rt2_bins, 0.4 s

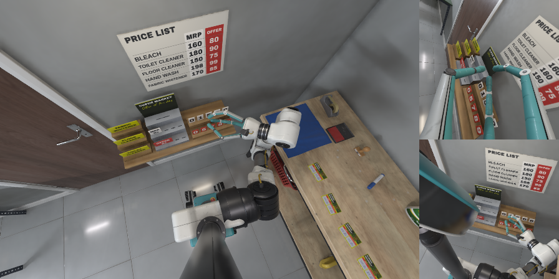R 378 -105 352, 57 76 -31, 82 -54 18, 22, tips 0 -17 199, 15 8 200, -15 9 200. Base. Camera 61 -22 955, 36 -9 -93, -24 -97 0

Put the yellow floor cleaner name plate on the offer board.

0 154 190 110 101 139 155 223 128 128 128 128 128 128 128 128 128 128 128 128
